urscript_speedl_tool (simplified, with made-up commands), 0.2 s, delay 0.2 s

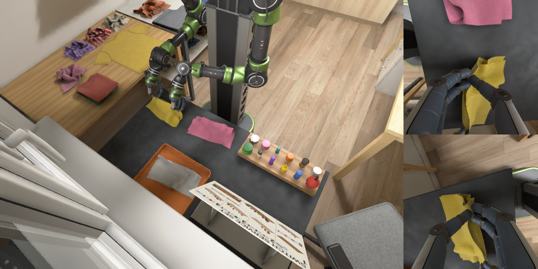R -324 949 853, -6 99 -8, 71 10 70, 0, tips 0 -5 146, 12 9 147, -12 7 147. L -189 949 746, -6 99 -9, -61 -11 -79, 0, tips 0 3 146, 12 -8 148, -12 -7 146. Base. Camera 1000, -6 85 52, 100 7 0

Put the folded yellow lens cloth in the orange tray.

right: speedl(in_tool([0.000, -0.002, -0.004, 0.00, 0.00, 0.00]), a=5)
right: rq_move(255)
right: set_thumb([0.000, 0.000, 0.000])
right: set_index([0.000, 0.000, 0.000])
right: set_middle([0.000, 0.000, 0.000])
left: speedl(in_tool([0.000, 0.000, -0.004, 0.00, 0.00, 0.00]), a=5)
left: rq_move(255)
left: set_thumb([0.000, 0.000, 0.000])
left: set_index([0.000, 0.000, 0.000])
left: set_middle([0.000, 0.000, 0.000])
set_base([0.000, 0.000, 0.00])
